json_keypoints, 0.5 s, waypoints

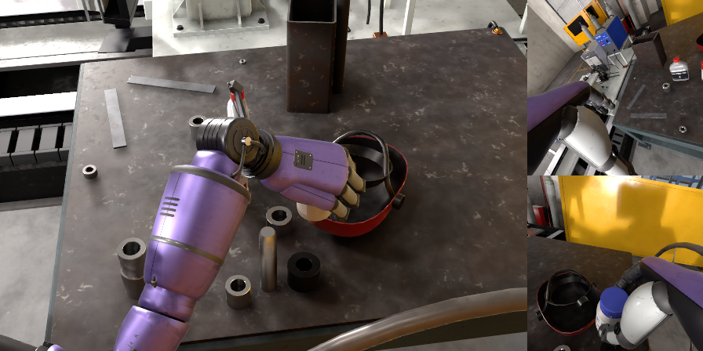R 851 -781 299, 38 21 -90, 54 -84 3, 70, tips 27 31 218, 37 128 219, 7 127 220, -22 121 213, -48 124 191. L 657 121 563, 0 0 -100, -100 0 0, 168, tips 26 19 216, 37 -182 218, 7 -183 219, -22 -184 213, -49 -181 180. Camera 5 -1315 1292, 56 45 -69, 61 -79 -2
{"right": {"points": [804.7, -806.4, 406.4, 826.1, -743.1, 297.0, 875.1, -818.8, 300.0], "thumb": [26.5, 31.3, 217.5], "index": [36.6, 127.9, 219.4], "middle": [6.8, 127.5, 219.7], "ring": [-21.6, 120.5, 212.7], "little": [-48.1, 124.3, 190.8]}, "left": {"points": [657.0, 120.1, 682.6, 562.8, 120.6, 562.7, 750.8, 120.6, 562.5], "thumb": [26.4, 18.5, 216.2], "index": [36.8, -182.4, 218.3], "middle": [7.0, -183.0, 219.2], "ring": [-21.9, -183.9, 212.8], "little": [-49.0, -180.8, 180.0]}}

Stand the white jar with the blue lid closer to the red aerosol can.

{"right": {"points": [762.1, -625.7, 418.5, 766.2, -561.2, 310.6, 824.3, -609.9, 310.3], "thumb": [27.8, 53.8, 214.3], "index": [36.0, 114.0, 217.1], "middle": [7.8, 118.5, 217.7], "ring": [-21.6, 120.5, 212.8], "little": [-48.1, 124.1, 190.8]}, "left": {"points": [656.5, 120.5, 682.6, 562.7, 120.8, 562.4, 750.7, 120.9, 562.8], "thumb": [26.2, 18.4, 216.2], "index": [36.9, -182.3, 218.3], "middle": [7.0, -182.9, 219.3], "little": [-49.1, -180.8, 180.0]}}
